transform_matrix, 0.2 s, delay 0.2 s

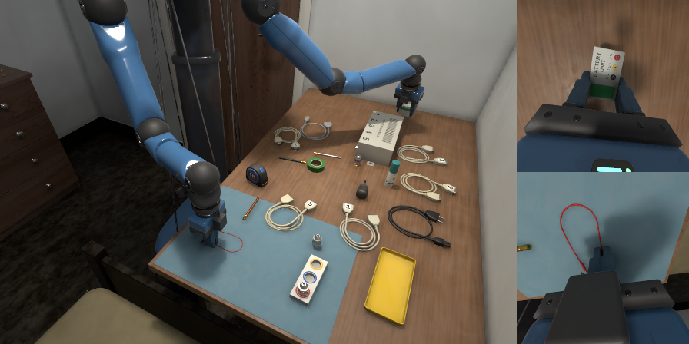R 521 29 12, 0 0 -100, 83 -56 0, 4. L -30 845 60, -21 26 -94, 75 67 2, 44. Base. Camera 1064 88 692, -77 9 -64, 12 99 0
right matrix: 0.556 0.831 0.003 0.521 0.831 -0.556 -0.002 0.029 0.000 0.003 -1.000 0.012; gripper: 0.004
left matrix: -0.631 0.746 -0.213 -0.030 0.698 0.666 0.263 0.845 0.338 0.018 -0.941 0.060; gripper: 0.044
base: 0.000 0.000 0.000

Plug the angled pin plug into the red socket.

right matrix: 0.556 0.831 0.002 0.521 0.831 -0.556 0.000 0.029 0.001 0.001 -1.000 0.010; gripper: 0.000
left matrix: -0.555 0.826 -0.100 0.052 0.769 0.555 0.317 0.849 0.317 0.099 -0.943 0.112; gripper: 0.034
